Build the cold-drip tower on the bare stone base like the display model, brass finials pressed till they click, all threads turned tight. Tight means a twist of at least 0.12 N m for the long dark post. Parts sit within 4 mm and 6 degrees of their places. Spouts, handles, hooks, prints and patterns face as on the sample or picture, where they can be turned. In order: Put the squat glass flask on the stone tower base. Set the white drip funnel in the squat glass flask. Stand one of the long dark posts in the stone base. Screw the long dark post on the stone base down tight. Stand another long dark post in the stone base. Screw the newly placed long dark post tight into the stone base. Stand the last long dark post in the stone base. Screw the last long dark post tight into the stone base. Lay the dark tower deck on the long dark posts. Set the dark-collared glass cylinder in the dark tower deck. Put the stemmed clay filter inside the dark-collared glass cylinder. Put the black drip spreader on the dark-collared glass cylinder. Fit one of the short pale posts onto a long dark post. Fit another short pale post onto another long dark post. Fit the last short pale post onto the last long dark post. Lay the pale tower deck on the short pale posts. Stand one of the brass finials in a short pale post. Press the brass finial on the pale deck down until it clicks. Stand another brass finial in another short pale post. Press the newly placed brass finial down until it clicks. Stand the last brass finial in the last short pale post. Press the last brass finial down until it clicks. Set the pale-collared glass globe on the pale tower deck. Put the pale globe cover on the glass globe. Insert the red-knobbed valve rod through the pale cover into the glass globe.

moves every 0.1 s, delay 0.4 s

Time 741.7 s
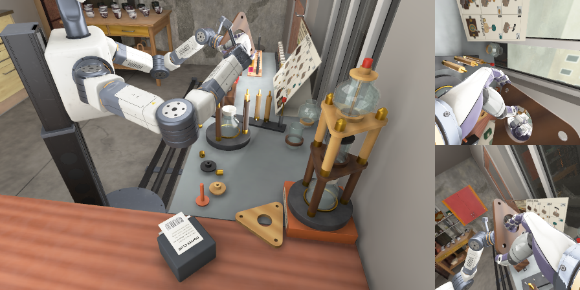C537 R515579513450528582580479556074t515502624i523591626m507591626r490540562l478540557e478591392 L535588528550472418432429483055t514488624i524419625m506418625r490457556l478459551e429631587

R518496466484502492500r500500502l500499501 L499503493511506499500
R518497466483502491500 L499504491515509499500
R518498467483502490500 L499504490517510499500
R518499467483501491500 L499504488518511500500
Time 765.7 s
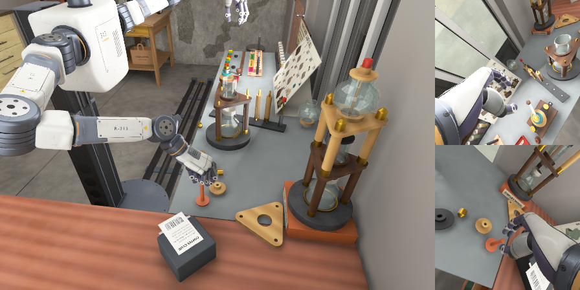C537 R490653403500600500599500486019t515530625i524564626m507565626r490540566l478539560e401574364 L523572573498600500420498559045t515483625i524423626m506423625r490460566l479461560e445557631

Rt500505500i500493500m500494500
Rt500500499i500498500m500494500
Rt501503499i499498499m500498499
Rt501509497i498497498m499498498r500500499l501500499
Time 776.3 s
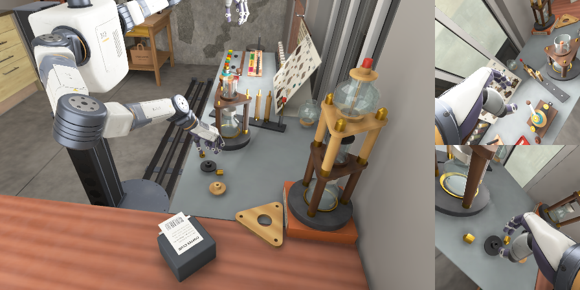C537 R495659445500600500599500512039t515520624i524574626m507574626r490540566l479539559e428580376 L523572573498600500420498559045t515483625i524423626m506423625r490460566l479461560e445557631

hold
hold
R501501500
R501506500
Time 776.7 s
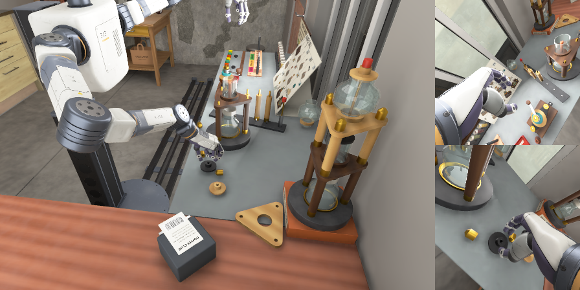C537 R494664445500600500599500512039t515520624i524574626m507574626r490540566l479539559e429582376 L523572573498600500420498559045t515483625i524423626m506423625r490460566l479461560e445557631

R500512500t500505500i500494500m500494500
R500515500
R500514500i500494500m500494500
R500508500t500503500i500494500m500494500
Rt500503500i500494500m500494500
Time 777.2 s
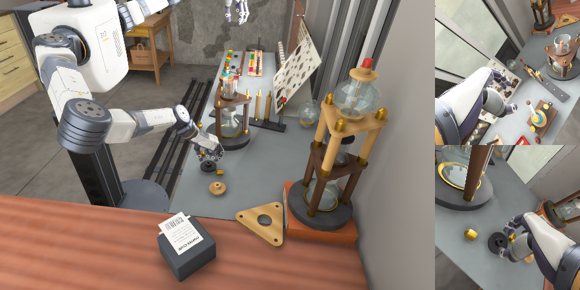C537 R495665445500600500599500512039t515520624i524574626m507574626r490540566l479539559e429583377 L523572573498600500420498559045t515483625i524423626m506423625r490460566l479461560e445556631

R500500500t500503500i500494500m500494500
Rt500504501i500494500m500494500
Rt500501500i500494499m500494499
Rt500502499i500498499m500498499
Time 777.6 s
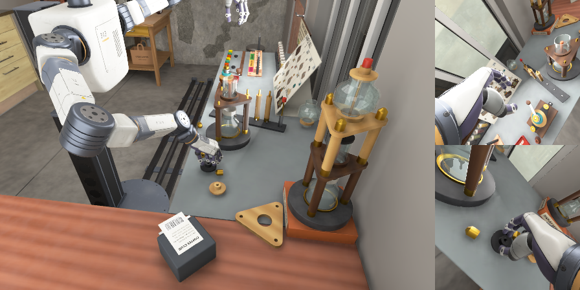C537 R495670444500600500599500512025t515525624i524565626m507565626r490540566l479539559e429586377 L524572573498600500420498559045t515483625i524423626m506423625r490460566l479461560e445556631

Rt501508498i499498499m499498499r500500498l500500499
Rt501513497i499497499m499497498r500500497l500500497
Rt501513497i499495499m499496498l501500497
R500496500t501513497i499493498m500494497r500500497
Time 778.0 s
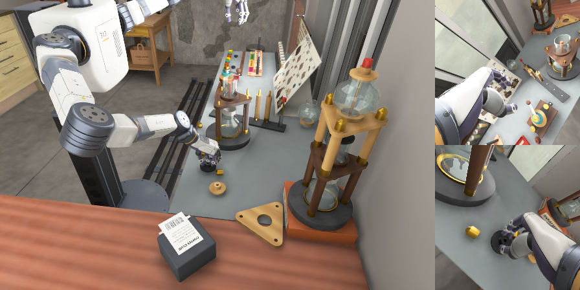C537 R495669445500600500599500512019t515525625i524559626m507560626r490540566l479539559e429586377 L523572573498600500420498559045t515483625i524423626m506423625r490460566l479461560e445556631

R500490500r500500497l501501498
R501478500l501501498e500486497
R501464501m500494498r500500497l500500498e500478496
R502453504l500500498
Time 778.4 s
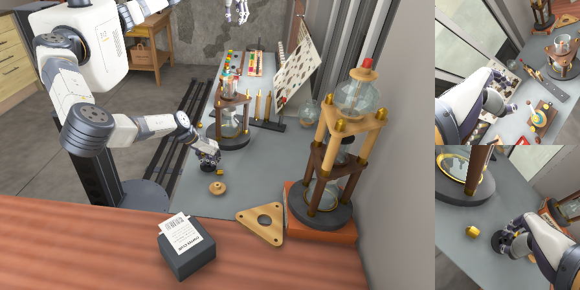C537 R494669444500600500599500512018t515528624i524561626m506561625r490540563l479539557e429585377 L523572573498600500420498559045t515483625i524423626m506423625r490460566l479461560e445556631

R502447507r500501497l500500498
R504446510
R506446513r500501498l500501498
R507448517e514474507
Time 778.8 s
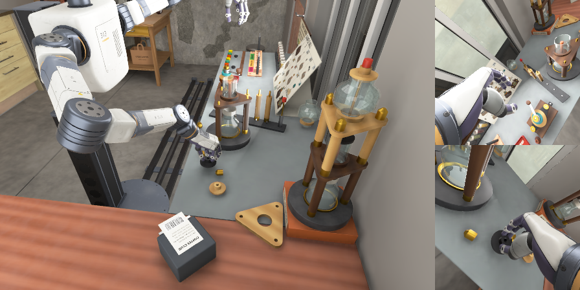C537 R495659445500600500599500512018t515528624i524560626m506560625r490540560l479540554e429578376 L524572573498600500420498559045t515483625i524423626m506423625r490460566l479461560e445556631

R508448521r499501499e516472511
R510450524
R511453527
R512455530r500501499l500501500
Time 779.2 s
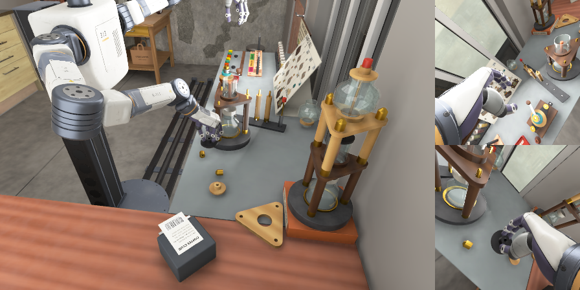C537 R497637449500600501599500512018t515528624i524560626m507560626r490541557l479540552e431569376 L523572573498600500420498559045t515483625i524423626m506423625r490460566l479461560e445556631

R513458533
R515460536499500500500e527476530
R515463538e526475533
R516465542e526477537
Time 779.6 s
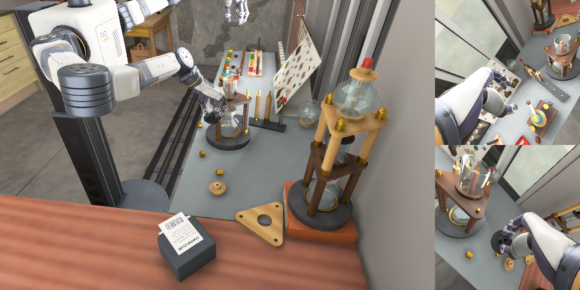C537 R501615461500600500599500512017t515528624i524560626m507560626r490542557l478541551e439559383 L523572573498600500420498559045t515483625i524423626m506423625r490460566l479461560e445556631

R517470544e525482539
R518476544e524486541
R518484543e521490540
R515495536e517495535
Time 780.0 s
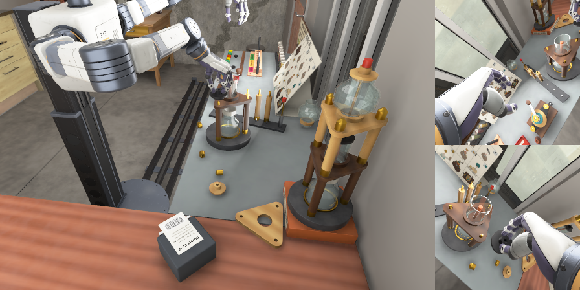C537 R506602474500600500599500512017t515528624i524560626m507560626r490542556l478542551e450550396 L523572573498600500420498559045t515483625i524423626m506423625r490460566l479461560e445556631

R510506525
R506512514
R502514505
R500511501
